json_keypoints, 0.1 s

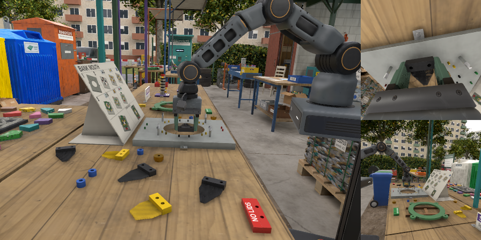R 548 249 66, 1 0 -100, 95 30 1, 55. Base. Camera 327 1012 302, 29 -92 -26, -95 -31 3
{"arm": {"points": [547.8, 248.3, 185.7, 512.8, 237.2, 65.5, 584.1, 259.9, 65.9]}, "base": [0.0, 0.0, 0.000]}

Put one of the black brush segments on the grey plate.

{"arm": {"points": [556.7, 240.0, 181.6, 526.3, 229.6, 61.3, 589.2, 249.6, 61.8]}}
